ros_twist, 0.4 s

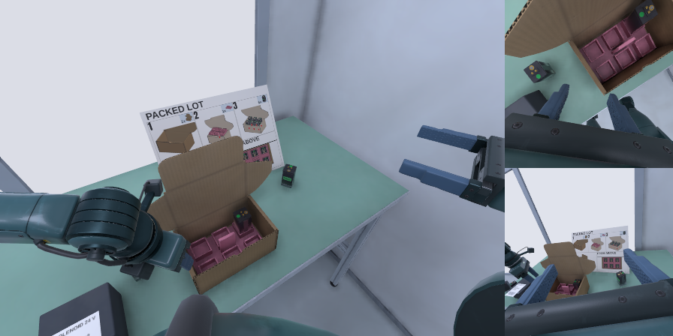R 334 -338 356, 79 61 -7, 61 -79 1, 110. L 346 92 153, 24 -10 -97, -46 -89 -3, 64. Base. Camera 111 -18 571, 73 -16 -67, -21 -98 0

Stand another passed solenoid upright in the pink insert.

right_twist: {linear: {x: 0.000, y: 0.000, z: 0.000}, angular: {x: 0.00, y: 0.00, z: 0.00}}
right_gripper: {position: 0.110}
left_twist: {linear: {x: 0.005, y: 0.137, z: -0.024}, angular: {x: -0.20, y: -0.07, z: -0.67}}
left_gripper: {position: 0.064}
cmd_vel: {linear: {x: 0.000, y: 0.000}, angular: {z: 0.000}}
